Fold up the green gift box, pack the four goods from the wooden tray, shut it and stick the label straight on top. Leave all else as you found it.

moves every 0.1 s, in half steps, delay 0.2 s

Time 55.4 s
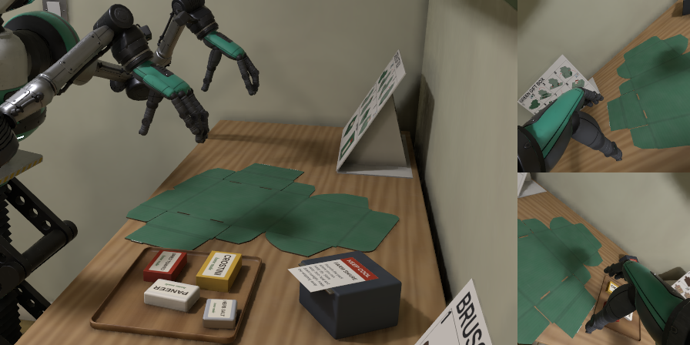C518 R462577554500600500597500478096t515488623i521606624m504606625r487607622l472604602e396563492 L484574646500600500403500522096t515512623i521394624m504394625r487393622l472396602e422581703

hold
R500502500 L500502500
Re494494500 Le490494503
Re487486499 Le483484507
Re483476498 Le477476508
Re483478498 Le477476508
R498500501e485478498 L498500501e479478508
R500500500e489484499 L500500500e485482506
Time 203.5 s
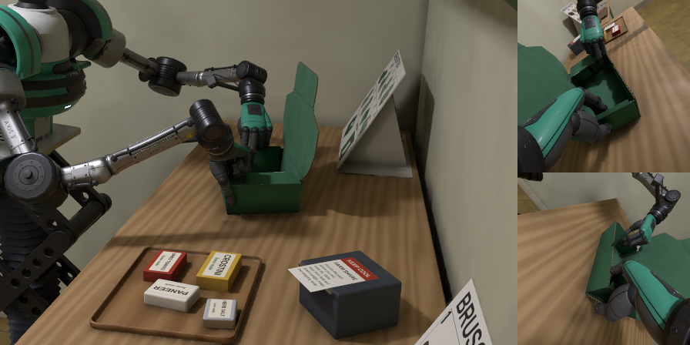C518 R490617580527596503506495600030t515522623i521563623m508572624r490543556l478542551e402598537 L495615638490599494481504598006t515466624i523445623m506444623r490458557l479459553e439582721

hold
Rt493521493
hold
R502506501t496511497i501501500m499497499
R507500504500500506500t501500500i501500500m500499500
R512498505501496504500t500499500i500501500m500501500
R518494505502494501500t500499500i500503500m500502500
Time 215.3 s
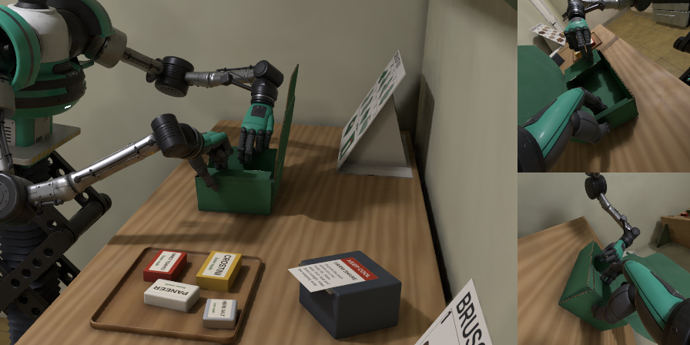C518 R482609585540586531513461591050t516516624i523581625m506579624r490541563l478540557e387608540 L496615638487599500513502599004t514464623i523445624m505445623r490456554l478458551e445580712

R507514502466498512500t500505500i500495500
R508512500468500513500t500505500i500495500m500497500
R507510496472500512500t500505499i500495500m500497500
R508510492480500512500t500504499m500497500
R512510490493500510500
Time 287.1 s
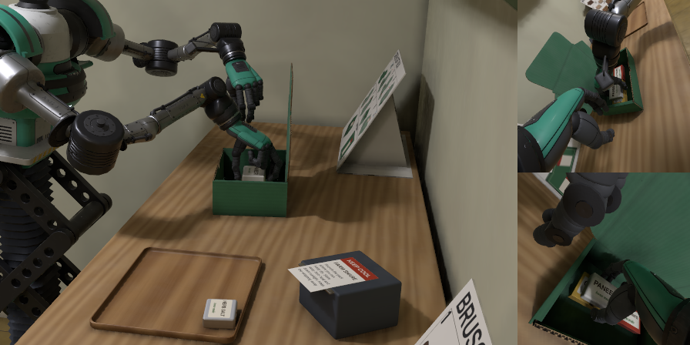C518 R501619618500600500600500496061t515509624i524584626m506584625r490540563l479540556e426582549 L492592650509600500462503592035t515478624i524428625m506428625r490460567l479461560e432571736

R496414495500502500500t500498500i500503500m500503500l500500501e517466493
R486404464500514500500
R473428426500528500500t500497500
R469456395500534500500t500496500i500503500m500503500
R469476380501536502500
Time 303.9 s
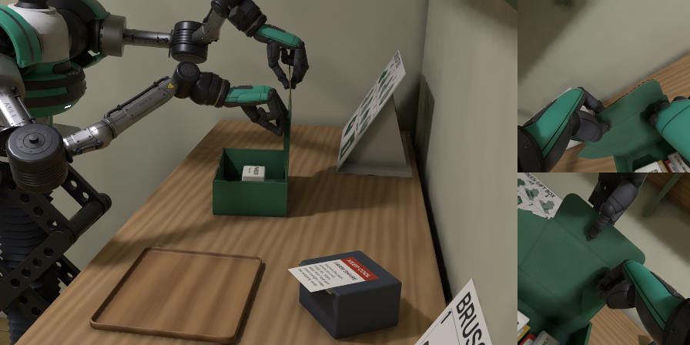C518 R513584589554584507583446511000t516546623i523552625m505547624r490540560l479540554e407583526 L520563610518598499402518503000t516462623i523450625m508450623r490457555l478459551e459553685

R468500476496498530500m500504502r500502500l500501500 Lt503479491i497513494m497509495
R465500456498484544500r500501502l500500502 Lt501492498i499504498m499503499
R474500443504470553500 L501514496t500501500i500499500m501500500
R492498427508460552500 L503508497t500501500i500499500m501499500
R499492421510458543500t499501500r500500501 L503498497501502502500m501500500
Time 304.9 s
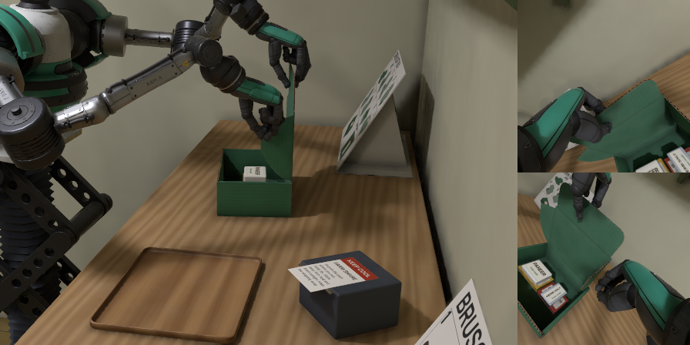C518 R505581570511598519592483535000t516543623i525554626m505550625r490541561l478541555e405568517 L521562609517599499402517504002t516465624i523448625m508448623r490457555l478459551e459551684

R487402514494518500500t500496501i499504500m501504500r500500502e531454506 L505444509t499498501i500496501m498499502r500500504l500501504
R506408536496516501500t500493500i500507500m500506500l500500502 L520458549498508509500t500494500r500499504
R517414553496516501500t500497500i500503500m500502500r500501501 L534472594498518515500t500496500i501502500m498501501r500501504l501500503
R527426569496516499500t500496500i500504500m500504500l500500501 L545498625497524519500t500498500m499500500l501500503
R537438581493518498500l501499501 L544520627497526519500t500493499i500504499m499503499r500501501l501500501
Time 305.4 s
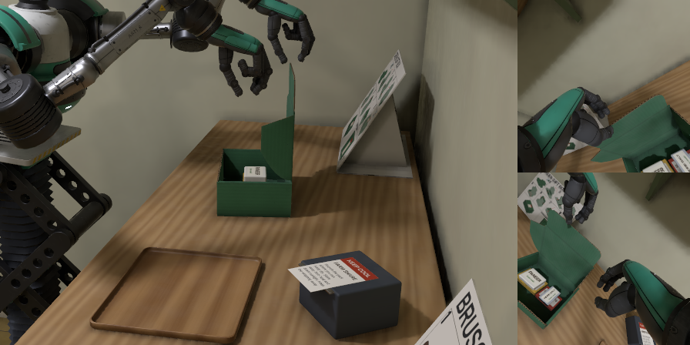C518 R497555568514598512596483521018t515530624i524563625m506563625r490539565l478539558e408558516 L521547612515599499401516506020t515471624i523436626m507437625r490458563l478461557e459544684

R548456584494518500500 L538552614495526520500t500499500i500502500m500503500r500500501l500500501
R558472583496516499500 L531576595497524519500t500496500i500505500m500505500
R566490579496516499500 L520604565498524521500m500504500e486546547
R566508575495516497500 L512620536498524521500t500497500i500505500m500505500e486548531
R559536563495518497500 L500628506497526519500t500496500i500505500m500505500
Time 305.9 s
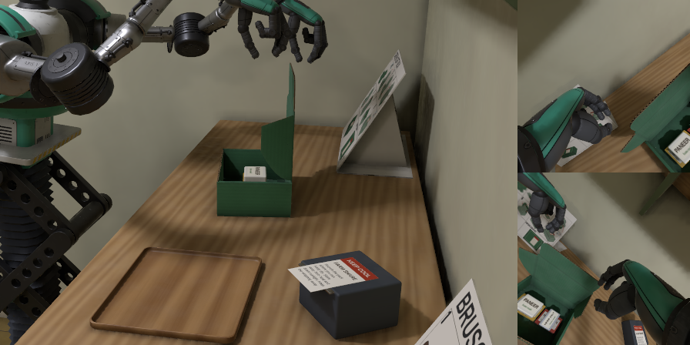C518 R505542585515599506598484509026t515527624i524567625m506567625r490540566l479539560e427548532 L529553638500600494403501525012t515467624i524439625m506440625r490460566l479461559e457551702

R549562549495516497500t500502500i500498500m500498500 L492620488497524518500i500505500m500505500
R530576527497510497500t500505499i499497499m500497499l500500499 L493578483499514511500t500496500i500505500m500505500
R513574509t500502500i500498500m500498500l500501500e496532493 L497532490499506504500t500496500
R499564498t500502500i500498500m500498500 Lt500496500
R495554497500500500500t501510497i499495499m500495498r500500498l500500498 Lt500497500
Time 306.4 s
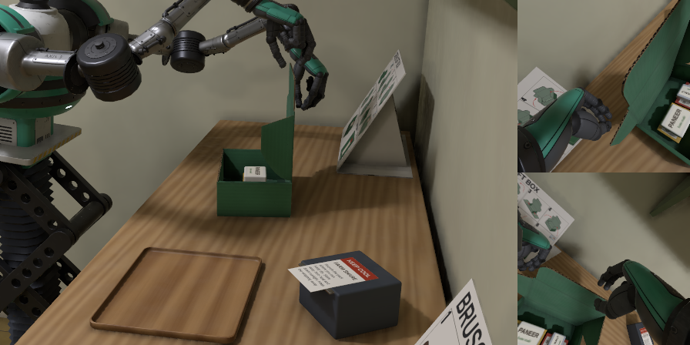C518 R519549601516599499599484496024t515527624i524566625m506566625r491540566l479539560e435547547 L530581643482598494412487545000t515462624i524447626m506447625r490460566l478461560e455562705

R498542501t500503500i500496500m500496500r499500500l500499500 Lt501491497i498505498m500505498r500500498l500500499
R500530500t500501501i500496500m501496500 Lt502481492i497510496m499510495r500500497l501500497
R501522502t499498502r500500502l500500501 Lt502478490i497512495m499511494r500500497
R501524502t500501501i500496500m500496500 Lt501488495i498507497m499506497r500500497l501499497
R502524501t500504500i500496500m500496500 Lt500498499i499502499m500501499r500500497l501499497
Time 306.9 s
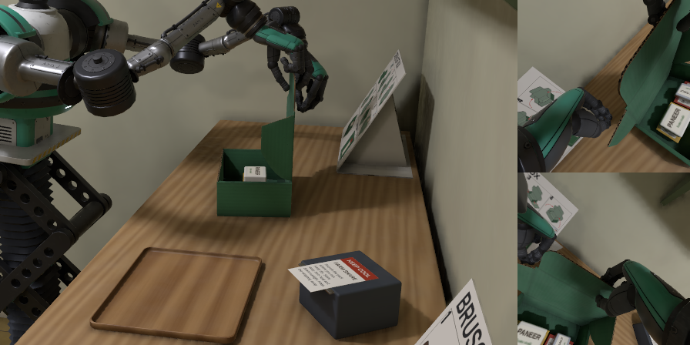C518 R520562601518598499598482495012t515535623i523561625m506561625r490540564l479539559e433553544 L530583643481598494412486546000t515458624i524450625m506450625r490459566l478461559e455562704

Rt500505500i500496500m500496500 Lt500500499i499500500m499500500r500500497
Rt500505500i500496500m500496500 Lr500500497l500500498
Rt500504500i500496500m500495500 Lm499500500r500499498l500499499
Rt500504500i500495500m499500500
Rt500503499i500499499m500498499 Li499502499r500499500
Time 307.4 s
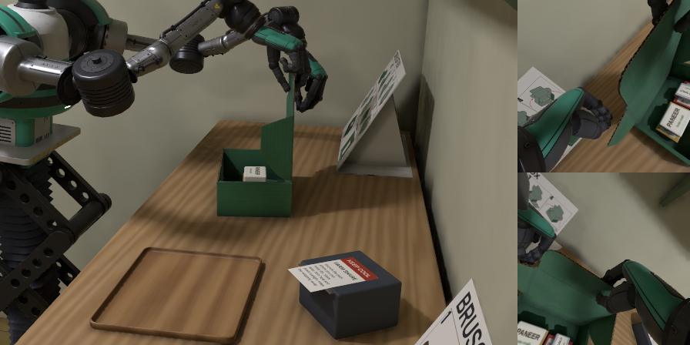C518 R520562601519598498598481496003t515538624i524555625m507556625r490541564l479539559e433553544 L529583643481598494412486546000t516458623i524449626m506451625r490460560l479460554e454562704

Rt501515494i498494497m499493496r500500501l500500499 Ll500500501
Rt503525488i497488494m499487493r500500498l501500497 Lm501501499r500500501
Rt504531484i496485493m499485491r500501498 Ll500501501
Rt504530485m499486492r499501498l501501497 Lt500497500
R502524501r499501498l501501498
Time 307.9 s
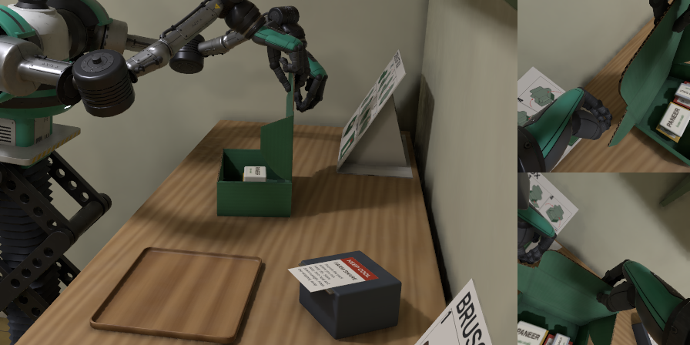C518 R520563601518598498598481496000t515540624i524553625m506554625r490541562l479539558e433553544 L529583643481598494412486546000t516459623i524450625m506451625r490459560l479459554e455562705

R504526499r500501498l500500498
Rr500501498l500500498
hold
Rr500500498l500501498
hold
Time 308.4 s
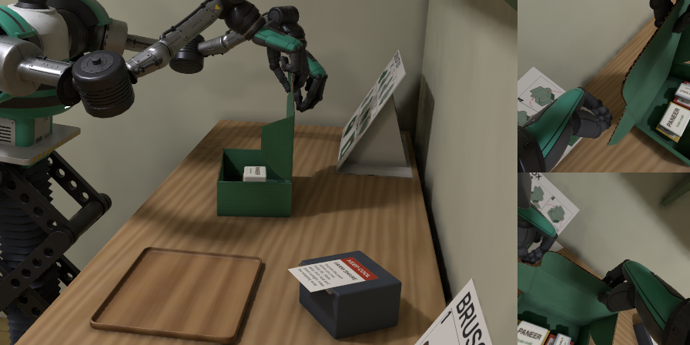C518 R520563602518598499598482496000t513541624i521552624m501553624r490544558l479540554e433553544 L529583643482598494412486546000t516458624i524449625m506450625r490459561l478460555e455562705

hold
Rr500499499l500501498
hold
L508502498
L508504498
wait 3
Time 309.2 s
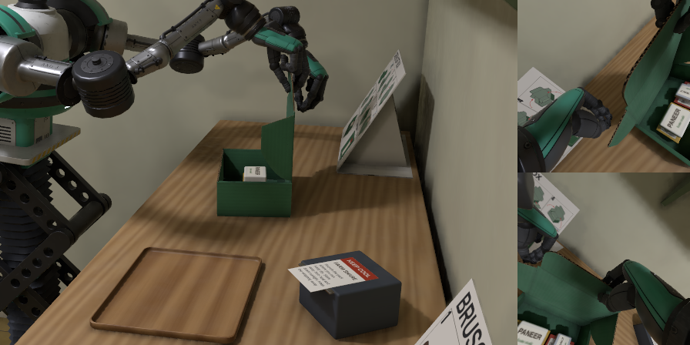C518 R520563602518598499598482496000t513541624i521552624m501553624r490544556l478541551e433553544 L530583642481598494412486546000t516458624i524449625m506450625r490459561l478460555e455562704

R503522497 L497502505500494500500
R503520497 L486500510500490500500
L471500516496492495500
L461502515492496488500
L451504510491498484500
L445502497491500484500i499503499
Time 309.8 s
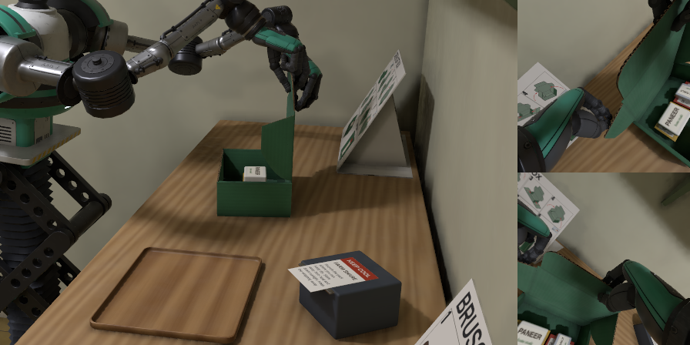C518 R520563602518598499598482496000t513541624i521552624m501553624r490544556l478541551e433553544 L527583644483598492410488542000t516458624i524449625m506450625r490459561l478460555e453564708

L445502482
L450502470497502497500
L460502459496502493500e494506508
L468502451494498485500t501487495i498509497m499507497
L478504444498484469500t503476488i496514494m498512493r500500499l500500499
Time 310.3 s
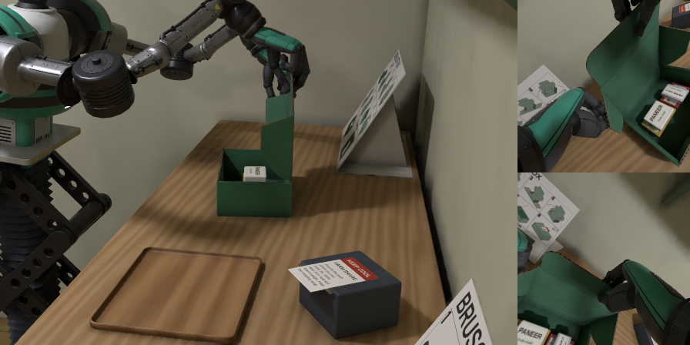C518 R520563602518598499598482496000t513541624i521552624m502553624r490544556l478541551e433553544 L513583642495599487409501542000t516458624i524449626m506450625r490459561l478460555e446570719

L485504440500468456500t504471485i496516493m498514492r500499498l500499498
L496502439504460447500r500499497l501499498
L504500441504464447500i498516492m497511493l501499498
L516500452499476452500r499499498l500499498
L525504464498490461500t502479490i500512495m498506496r499499497
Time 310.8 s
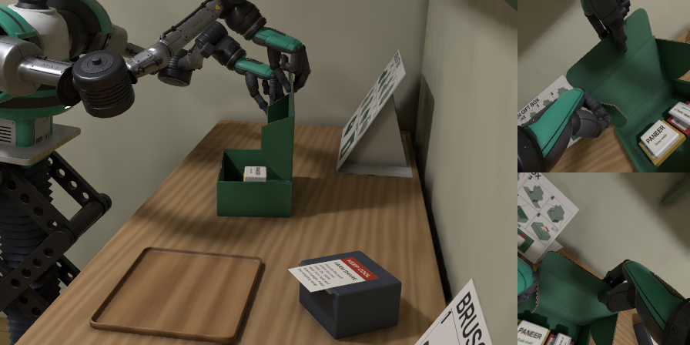C518 R520563602518598499598482496000t513541624i521552624m501553624r490544556l478541551e433553544 L510583631525596488407527524000t516456623i521449626m507454623r490458559l478459553e446574717

L530506475496498470500t501488494i500508497m499502498l500499498
L532504481498500478500t500498498i501503499m500498501r500499498l500499498
L525504487498500486500t499504501i500501500m502494503
L515502494501502496500t499503500r500500502l501501502
L493502510502500514500r500501503l501502503e503486510
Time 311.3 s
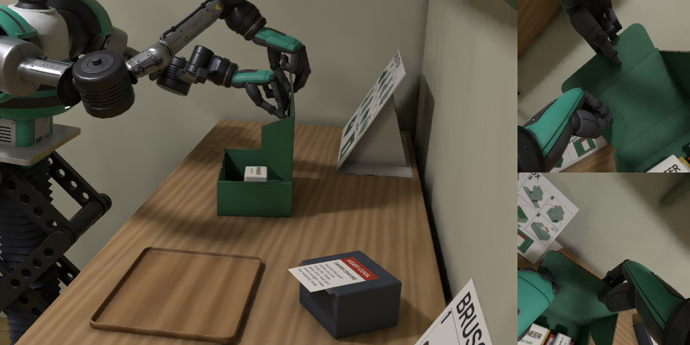C518 R520563602518598499598482496000t513541623i521553625m501554624r490543556l478541551e433553544 L516583622555583490418556514000t516456622i524449626m505455623r490457555l478457550e446579710

L472500526505502532500m500495502r500501504l501502504
L469498544504516545500r500501503
L478500556502532551500
L497500571497542551500
L511500578496542545500l500500501
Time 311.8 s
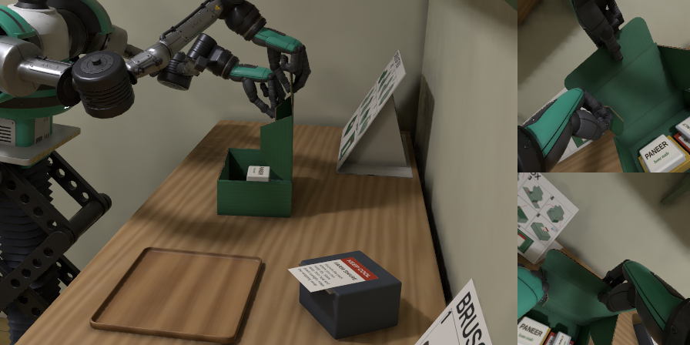C518 R520563601518598499598482496000t513541623i521553625m501553624r490543556l478541551e433553544 L511583628537592489410539520000t516458622i524449626m505452624r490458559l479460554e446576714

L521506577501524535500r500500501
L523512568511502526500i499501499
L523518562519490522500
R502520499499500496500 L524518558520488519500m500501500
R492526500497496466500 L517514539514492513500t500499500
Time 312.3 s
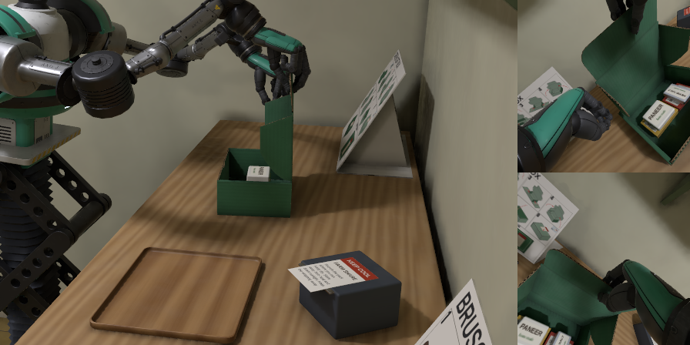C518 R520563602518598499598482496000t513541623i521553625m501553624r490543556l478541551e433553544 L511585644507599485409512539000t515458622i524450626m505450625r490458560l478460555e441570726

R477534500496492433500 Li500502500
R467542501497492414500 L502502499502498501500
R471548500499496413500e427582439
R481552499500498419500e438576463 Lt499498500i499502499
R490554501500498425500e448576483 Li499502499m501501500
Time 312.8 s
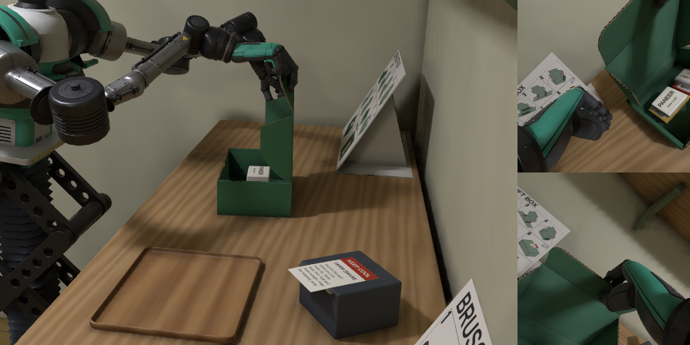C518 R516564602561579499579439500000t513542623i521554625m501553624r490544556l478541551e425563533 L513587652498600495406500534000t515458623i524450626m505451625r490458561l478460555e443568726

R494556500499498428500e457580504
R498556499499498428500e468574519
R500554500500498432500e483560530 L502500499m500501499
R504548501500498440500e500542537
R507538502499498459500
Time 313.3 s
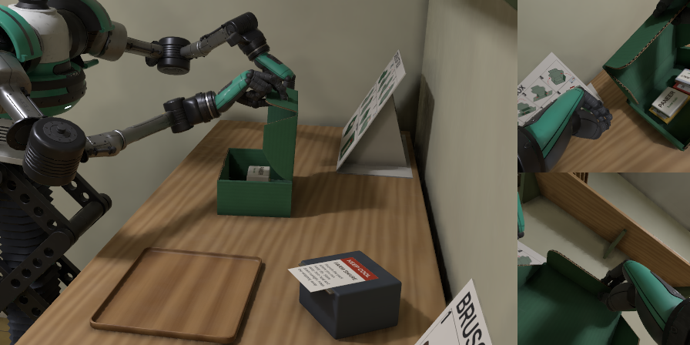C518 R514571602597525499525403500000t514543623i522555625m501554624r490543556l478541551e413581529 L514587652498600495406500534000t515458623i524450626m506451625r490458561l478460555e443568726

R507528502499498480500t505526487
R504512501501498504500t502513494i500492497m503492496
R501500502502500522500t500501500i500501500m500499500
R501488502502500537500t500499500m499501500
R501480502502500543500t500501500i499500500m499499500
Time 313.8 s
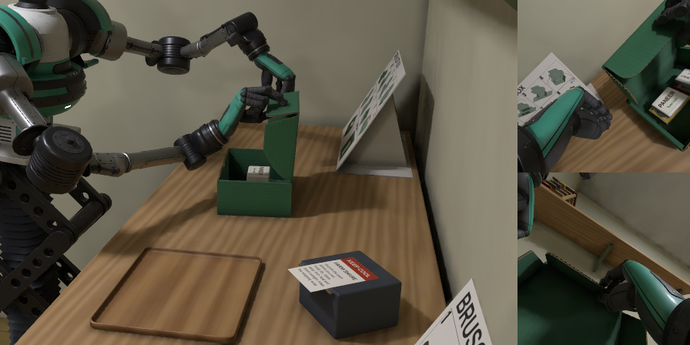C518 R515574601600501500501400500000t514542623i522555625m502555624r490543556l478541551e413586535 L514587652498600495406500534000t515458623i524450626m506451625r490458561l478460555e443568726

R502474499501500548500t500500499m500499499
R506476498501500548500t500499500m501499500r500499501l500500501e511464480
R508478500500500546500t501492500i500505499m500506500r500499502
R510482499501500539500t501488500i501508499m503509500r500500503l501497503 Lt500499499
R508486500500500531500t501492501i502507499m503509500r500500503l501498503
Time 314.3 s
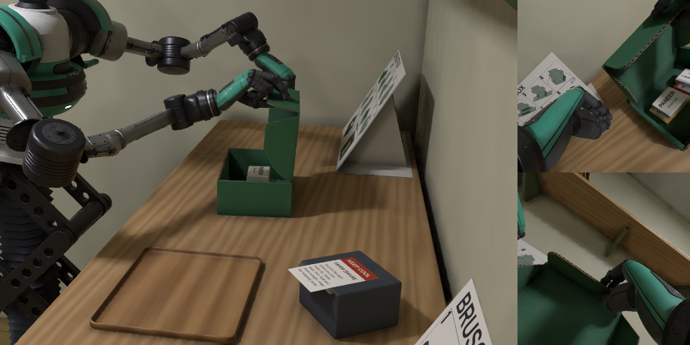C518 R514570602594535500535406500002t514540623i521557626m501557625r490543556l478541551e413581530 L514587652498600495406500534000t515458623i524450626m506451625r490458561l478460555e443568726

R504490501501500520500t500491501i502508500m503510500r500500504l501499506
R502494501501500512500m502505500r500496506
Ri500503500m502501500r500497506l500500503
Rt501498500r500498507l500500502
hold
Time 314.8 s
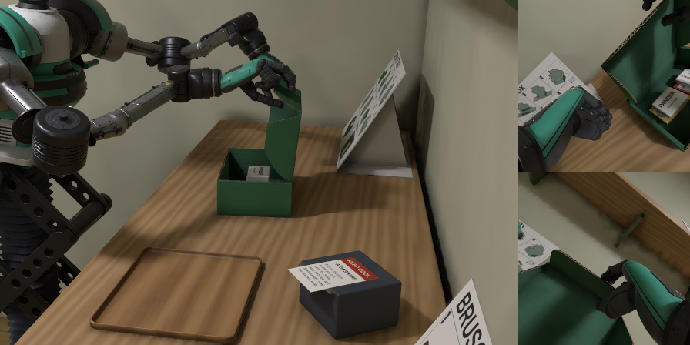C518 R516568602583556500556417500028t514527625i524569625m505570625r490540563l479539558e416575529 L514587652498600495406500534000t515458623i524450625m506451625r490458561l478460555e443568726

hold
Rr500500502
Rl500500501
L498498501
hold
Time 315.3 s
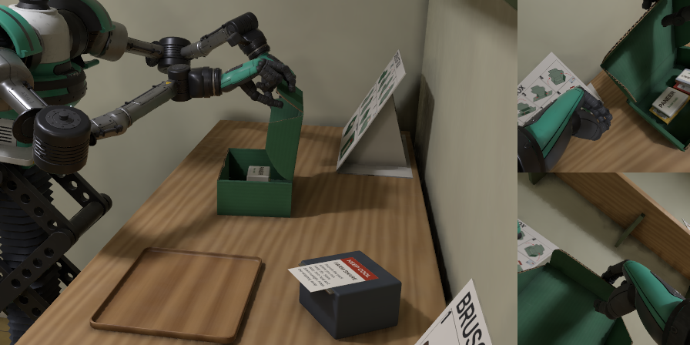C518 R516568602583556500556417500028t515526624i523569625m506568625r490540569l478539559e417575529 L514587652498600495406500534000t515458623i524450625m506451625r490458561l478460555e443568726

Rr500500499
hold
Rr500500498 Lt499498500
Rr500500498
R498498501499502496500t500497500i501503500m500503500r500500497
R494490500498506478500
R482476503500510469500t500496500m500503500r500501498
R460458505500510494500t500496500i500503500m500504500e502496501
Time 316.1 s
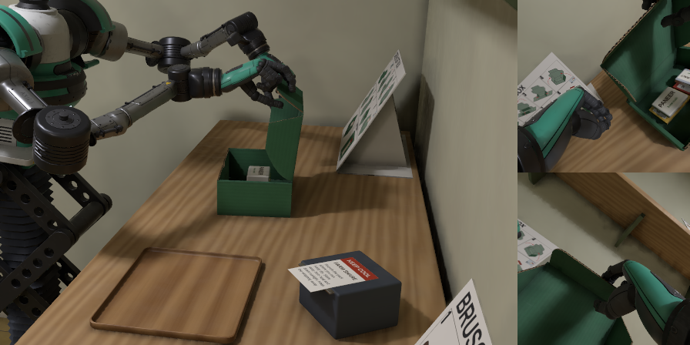C518 R516568602583556500556417500029t515525624i523569625m506569625r490540567l478539560e417575529 L514587652498600495406500534000t515458623i524450625m506451625r490458561l478460555e443568726

R448440506503506532500e516468500
R478432504506502565500t500495500i500505500m500505500r500500501e543452521
R522440504506500583500t500497500i500503500m500502500e570438551
R558460507506500590500t500494500i500506500m500505500 L500502500
R571484509506498590500t500497500i500503500m500502500
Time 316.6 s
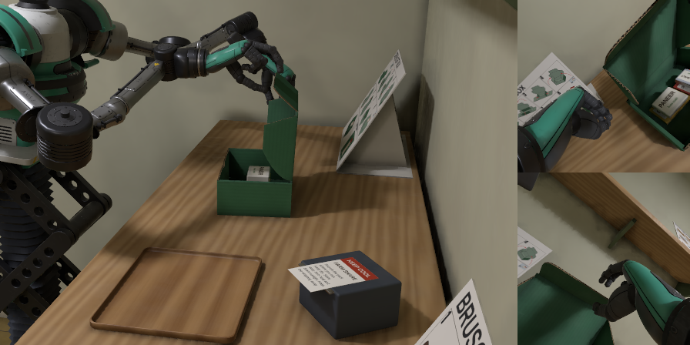C518 R508558602577563495563423495040t515519624i524574625m506575625r490541565l478539560e419573531 L514587652498600495406500534000t515458623i524450625m506451625r490458561l478460555e443568726

R567506508508498581500t500495500i500505500m500505500
R557516505507500571500
R546520502505500557500
R532518502504500538500t501499500
R521516500503502524500
